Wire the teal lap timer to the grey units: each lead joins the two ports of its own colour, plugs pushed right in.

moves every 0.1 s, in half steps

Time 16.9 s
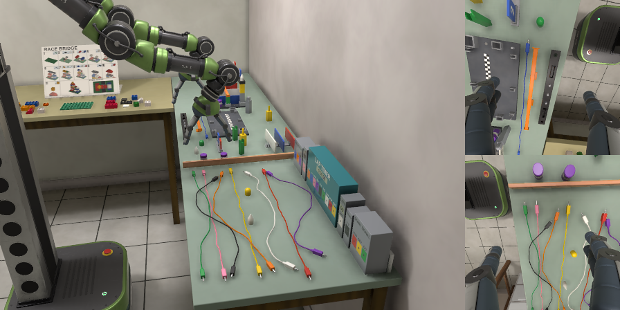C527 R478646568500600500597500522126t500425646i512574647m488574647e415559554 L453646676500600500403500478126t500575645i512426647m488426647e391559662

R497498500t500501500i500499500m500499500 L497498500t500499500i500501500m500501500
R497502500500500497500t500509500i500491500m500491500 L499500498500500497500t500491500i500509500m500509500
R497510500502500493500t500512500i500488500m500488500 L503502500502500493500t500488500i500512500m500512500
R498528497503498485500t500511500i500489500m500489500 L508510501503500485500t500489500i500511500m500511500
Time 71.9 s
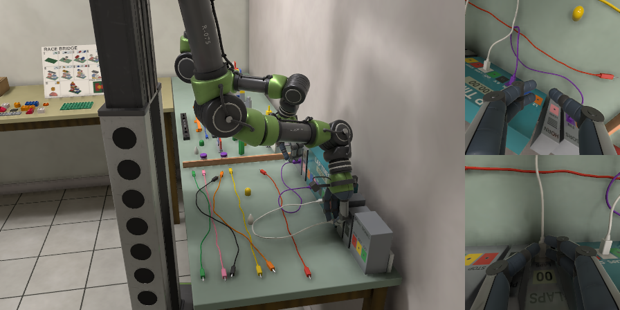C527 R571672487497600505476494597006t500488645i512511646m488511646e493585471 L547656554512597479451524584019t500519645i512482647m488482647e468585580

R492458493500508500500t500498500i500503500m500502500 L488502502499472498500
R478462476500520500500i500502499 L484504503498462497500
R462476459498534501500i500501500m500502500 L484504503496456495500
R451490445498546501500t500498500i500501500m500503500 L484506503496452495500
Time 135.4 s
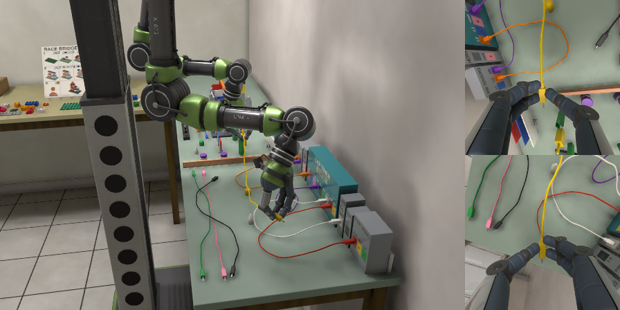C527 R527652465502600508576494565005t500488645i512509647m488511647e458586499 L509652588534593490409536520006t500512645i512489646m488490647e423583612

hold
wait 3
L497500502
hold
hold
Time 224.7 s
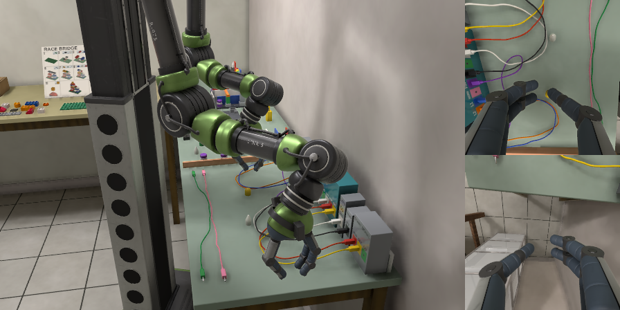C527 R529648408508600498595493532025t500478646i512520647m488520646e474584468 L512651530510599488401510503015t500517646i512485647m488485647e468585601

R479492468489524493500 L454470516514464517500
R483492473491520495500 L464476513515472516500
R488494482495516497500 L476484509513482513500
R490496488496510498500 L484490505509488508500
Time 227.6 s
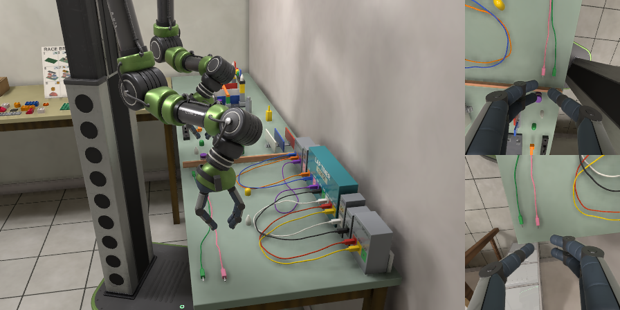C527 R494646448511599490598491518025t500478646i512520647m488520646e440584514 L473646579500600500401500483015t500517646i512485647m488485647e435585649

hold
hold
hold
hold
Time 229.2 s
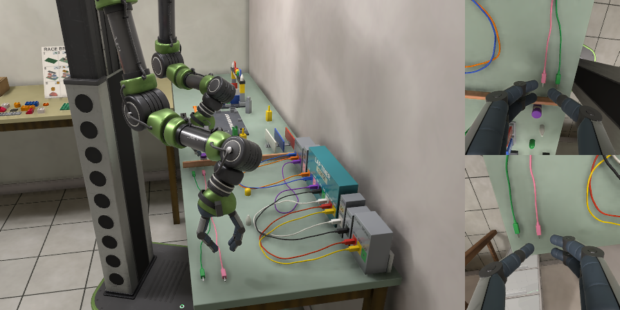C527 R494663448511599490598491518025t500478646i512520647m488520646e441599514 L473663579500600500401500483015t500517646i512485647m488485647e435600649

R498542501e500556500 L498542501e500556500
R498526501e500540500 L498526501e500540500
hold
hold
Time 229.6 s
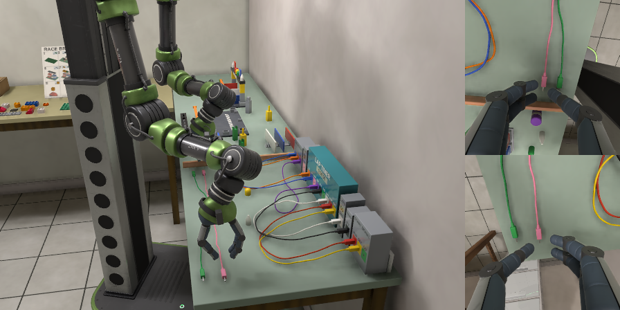C527 R494669448511599490598491518025t500478646i512520647m488520646e441607514 L473668579500600500401500483015t500517646i512485647m488485647e435608649

hold
R497508502502500503500 L497508502t500502500i500497500m500498500
R497518502505500506500 L496516501t500505500i500495500m500495500
R498526501512500511500 L494526499
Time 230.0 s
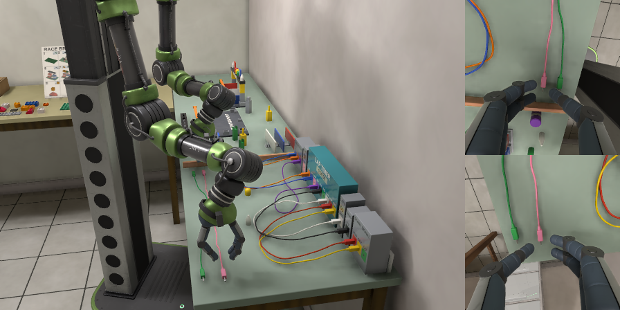C527 R494671449508599492598493518025t500478646i512520647m488520646e441606513 L473670579500600500401500483021t500520646i512482647m488482647e435608649

R498528501514500514500 L494532499
R499522498514500514500 L494530499
R497516500509500511500 L496524501
R498508501505500506500
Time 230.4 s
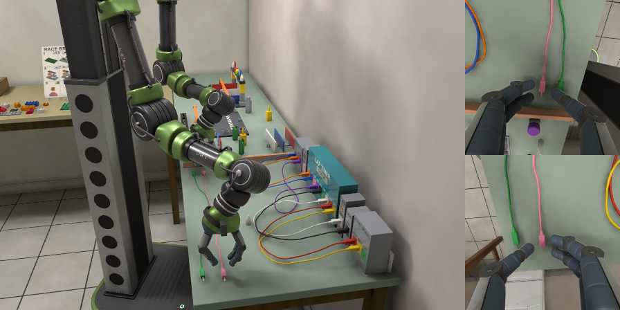C527 R493675448501600499598499518025t500478646i512520647m488520646e446604509 L472675579500600500401500483025t500522646i512480647m488480647e436608649

R498502501502500503500
L498502501
hold
hold
L498500501
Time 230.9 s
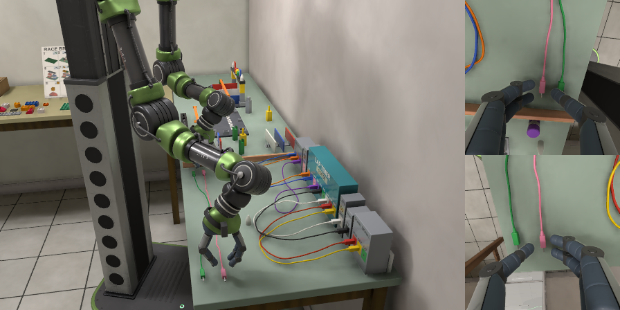C527 R493675448500600500598500518025t500478646i512520647m488520646e447604508 L472675579500600500401500483025t500522646i512480647m488480647e436608648

hold
hold
R500508503 L498508501500498500500
R500518503 L498518501500496500500
R500528503 L500528503
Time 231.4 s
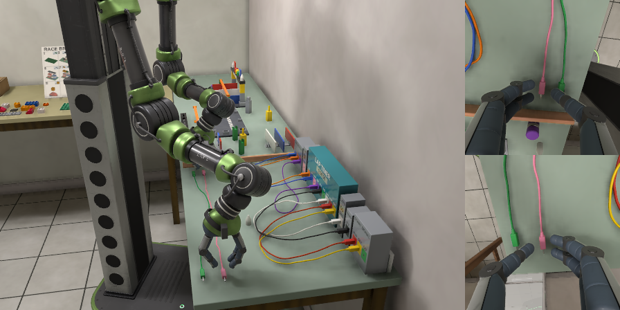C527 R493677448500600500598500518025t500478646i512520647m488520646e447604508 L472677579500600500402500482025t500522646i512480647m488480647e436608648

R498532501 L500532503500496500500
R498530501 L500530503
R498526501 L498524501
R498518501 L498518501
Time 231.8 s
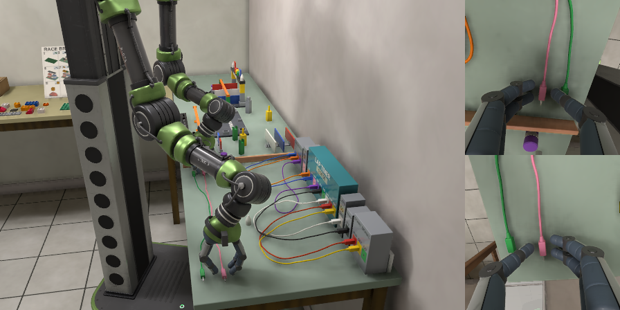C527 R493682448500600500598500517025t500478646i512520647m488520646e448603507 L472682579500600500402500481025t500522646i512480647m488480647e436608648

R498512501 L498512501
hold
hold
Li500499500
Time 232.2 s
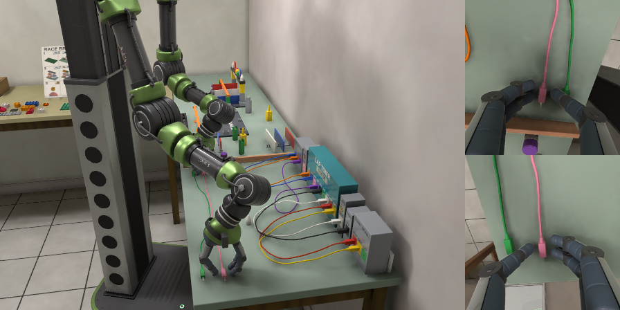C527 R493683448500600500598500517025t500478646i512520647m488520646e449603507 L472683579500600500402500481025t500522645i512480647m488480647e436608648

hold
hold
hold
hold
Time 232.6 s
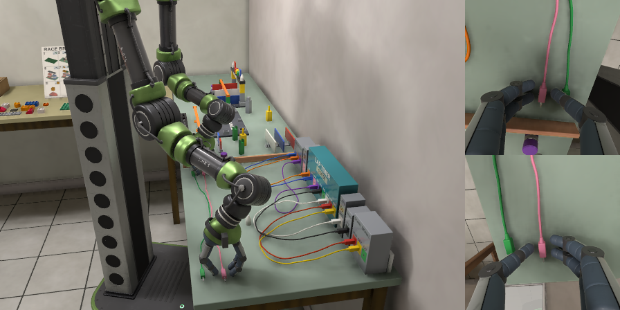C527 R494683448500600500598500517025t500478646i512520647m488520646e449603507 L472683579500600500402500481025t500522645i512480647m488480647e436608647

hold
Rt500505500i500495500m500495500 Lt500495500i500505500m500505500
hold
Rt500505500i500495500m500495500 Lt500495500i500505500m500505500
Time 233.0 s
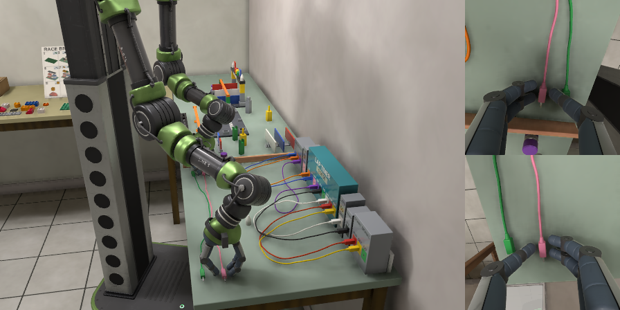C527 R493683448500600500598500517018t500481646i512517647m488517647e449603507 L472683579500600500402500481018t500518645i512484647m488483647e437608647

Rt500506500i500495500m500495500 Lt500495500i500505500m500505500
Ri500495500m500495500 Lt500495500i500505500m500505500
Rt500506500i500495500m500495500 Lt500495500i500505500m500505500
Rt500506500i500495500m500495500 Lt500495500i500505500m500505500
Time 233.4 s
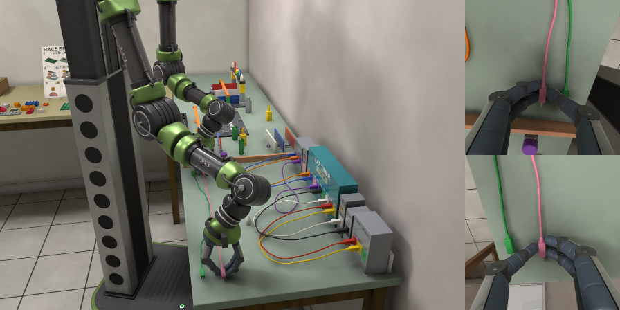C527 R493683448500600500598500517010t500485646i512512647m488512647e449603507 L472683579500600500402500481010t500514646i512488647m488488647e437608647

Rt500503500i500495500m500495500 Lt500499500i500505500m500506500
Rt500503498i500498499m500498499 Lt500497499i500502499m500502499
Rt500508496i500495497m500495497 Lt500493497i500504498m500505498
Rt500513494i500492496m500493496 Lt500488494i500507496m500507496
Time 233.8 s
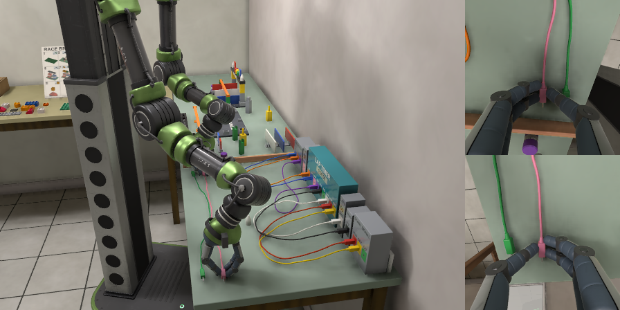C527 R494683448500600500598500518006t500487645i512510646m488510646e449603507 L472683579500600500402500481007t500513645i512490647m488490647e437608647

Rm500492496 Lt500487494i500508496m500509496
Ri500492497
Lt500489496i500508497
hold
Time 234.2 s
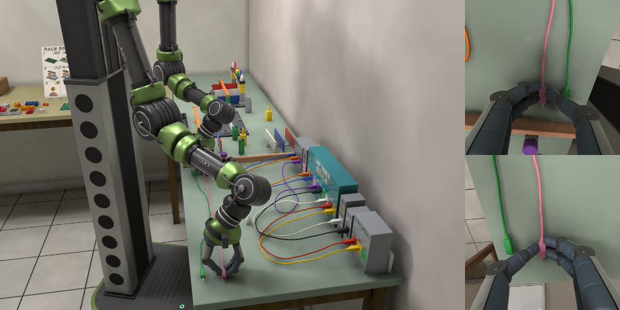C527 R494683448500600500598500518005t500488645i512510646m488510646e449603507 L472683579500600500402500481005t500512645i512490646m488490646e437608647

hold
R497492505 L498492501
R499480508499498498500 L500480500
R505458519498492497500t500509497i500493497m500493498 L506460498499504498500t500491496i500507497m500507497
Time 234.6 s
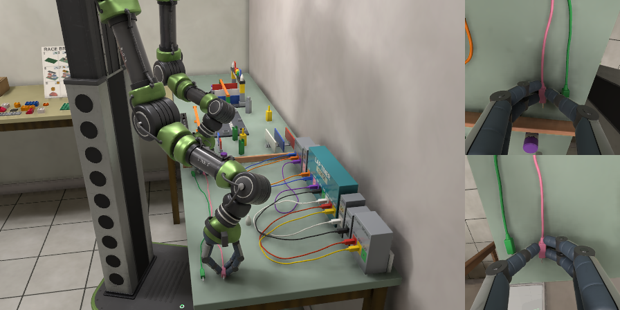C527 R494681449500600500598500518005t500488645i512510646m488510646e448604507 L472681579500600500402500481005t500512645i512490646m488490646e436608648

R514442530497482493500t500507497i500494498m500495498 L513444500496510495500t500493498i500506498m500506498
R525438544497470493500 L523440507490518488500
R537446555499460496500t500508497m500494498 L531446513484524480500
R546454561500454500500 L537454517482526474500t500492497
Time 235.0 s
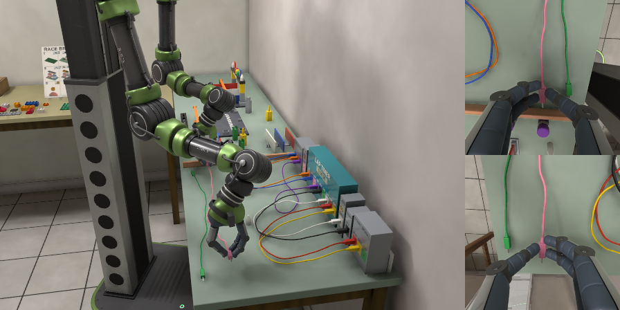C527 R498672456504600498594497535006t500488645i512511647m488511646e444606513 L476672579507600494401506490006t500512645i512490647m488489647e435608649

R550458562501452502500 L539460520479528471500
R551462564504450502500 L541462519482528471500
R553462563505450503500 L541464519485528471500
R552464566505450503500 L541464519488528472500
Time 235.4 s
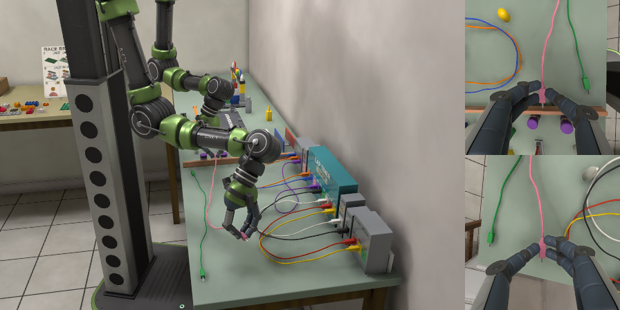C527 R507666466502600501580498559006t500488645i512511647m488511646e444606517 L484666582521596482403522505006t500512645i512490647m488489647e430606653

R555464569505450503500 L542466520490528472500
R557468577504450502500 L546470522493526472500
R562474587503450500500 L550474521496526473500
R566482598502450499500 L554480523500526474500
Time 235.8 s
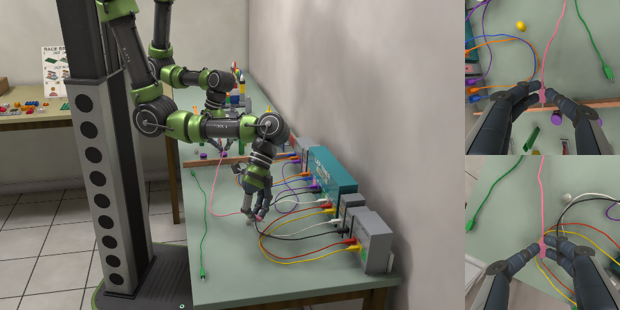C527 R516661479500600503560498580006t500488645i512511647m488511646e446606520 L492661585532591474409537518006t500512645i512490647m488489647e426605654

R571490607503452498500 L560486524503526475500
R572496616504454499500 L563492524507524477500
R573502621504454499500i500493497 L564496523510522477500
R574506625504454499500i500494497 L564498523512522480500
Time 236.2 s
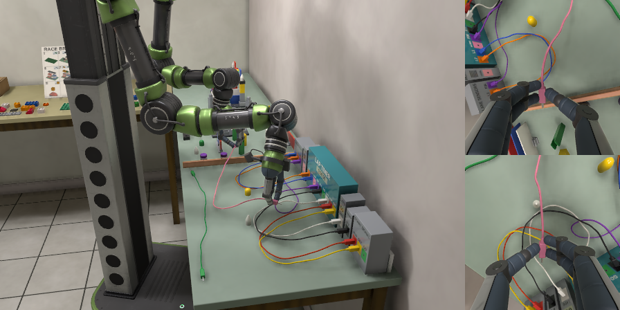C527 R528660498499600505537496593006t500488645i512511647m488511646e449606524 L503659589540587472418548532006t500512645i512490647m488489647e426606652

R574506625503456498500i500493497 L566500522512522483500
R574506625503456498500t500509497m500493497 L566498522513522484500
R573506623503456498500t500510496i500492497m500492497 L564500523514522486500
R574506625503456498500t500511495i500491496m500491496 L566498524516522488500
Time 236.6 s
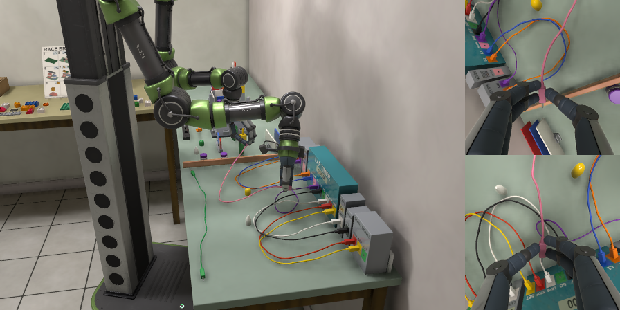C527 R541662519498600506512495599005t500488645i512511646m488511646e457603529 L514659593544586473427551546006t500512645i512490647m488489647e429607647

R575506622503456498500 L564500523514522489500
R568516614502456499500 L560498521514522492500
R560528598503456500500 L553498519513522494500
R543542570503460500500 L540498514512520496500
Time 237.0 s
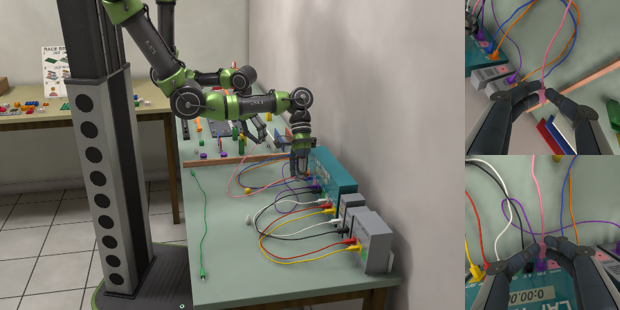C527 R551664536497600506490494599005t500488644i512511646m488510646e466599535 L523659596544586473435551557006t500512645i512490647m488489647e434608643

R527548543504466499500 L525498508510518497500
R511544520503476498500 L511500504507514497500
R502530506503484498500
R500516500t500509497i500492497m500493497 L500498500
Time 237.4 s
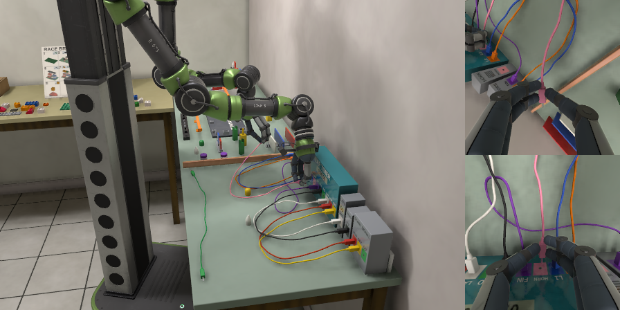C527 R555672541496600507473492596005t500488644i512511646m488511646e469597537 L526659597543586474442549565006t500512645i512490647m488489647e437608641

R499508498t500507498i500494498m500494498 L499498498
hold
hold
hold
